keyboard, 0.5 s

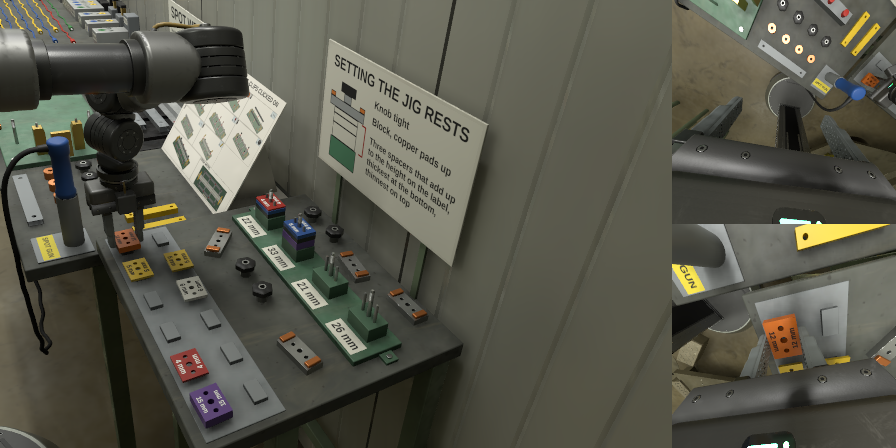R -334 652 923, 0 100 0, 85 0 53, 39. L -630 334 1094, 0 100 0, 79 0 -61, 110. Base. Camera 683, 5 53 84, 100 -10 0

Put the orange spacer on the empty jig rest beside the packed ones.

R> d92 r39 s18 x11
